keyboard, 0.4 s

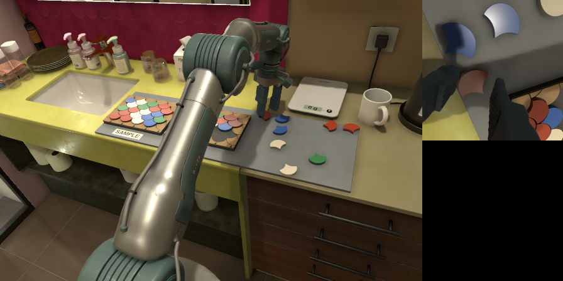R 96 631 826, -15 98 -10, -81 -18 -55, 44. Base. Camera 1500, -8 67 74, 99 12 0

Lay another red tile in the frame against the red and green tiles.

> a2 w1
